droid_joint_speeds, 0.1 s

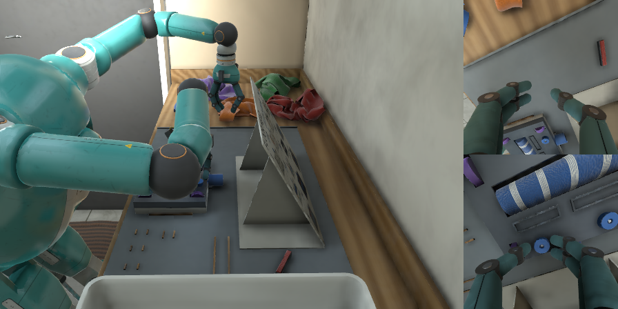R joints 105 32 -67 104 85 -96 22, 418 32 67, 0 0 -100, 33 94 0, 30, tips 0 -24 145, 12 23 146, -12 23 147. L joints 108 91 -78 102 -77 87 8, 497 360 134, 0 -1 -100, 89 -45 1, 30, tips 0 24 145, 12 -23 146, -12 -22 146. Torso joints 400. Base. Camera 490 -807 606, 2 87 -49, 100 -2 0

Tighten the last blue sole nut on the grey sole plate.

[0.10, 0.00, -0.13, -0.06, 0.09, 0.08, -2.25, 0.76, 0.000, 0.000, 0.000, 0.000, 0.000, 0.000, 0.000, 0.000, 0.000, -0.01, 0.00, -0.01, 0.00, 0.00, -0.01, 0.00, 0.76, 0.000, 0.000, 0.000, 0.000, 0.000, 0.000, 0.000, 0.000, 0.000, 0.003, 0.000, 0.000, 0.00]
